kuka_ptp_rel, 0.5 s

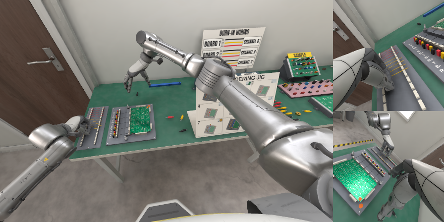R joints 79 17 -53 52 102 -80 -60, 724 55 148, -1 0 -100, -26 97 0, 104, tips 9 -10 133, 25 112 135, 7 113 135, -11 113 131. L joints 4 50 -23 120 19 -56 50, 579 347 3, 18 -13 -97, -98 -4 -18, 0, tips 19 -47 120, 20 -55 122, 7 -47 75, -11 -44 66. Torso joints 711. Base. Camera 133 -10 597, 65 -10 -75, -15 -99 0

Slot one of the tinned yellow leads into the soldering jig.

R: PTP_REL {A1 -0.05, A2 0.12, A3 0.01, A4 0.23, A5 0.01, A6 0.02, A7 0.09}
L: PTP_REL {A1 6.59, A2 -1.36, A3 -5.12, A4 7.83, A5 1.28, A6 -16.23, A7 5.37}
L: SET_thumb({thumb_x -1.2, thumb_y 13.4, thumb_z 7.1})
L: SET_index({index_x -3.0, index_y -13.0, index_z 9.7})
L: SET_middle({middle_x 0.1, middle_y -0.1, middle_z 0.0})
L: SET_ring({ring_x 0.0, ring_y -1.3, ring_z 0.2})
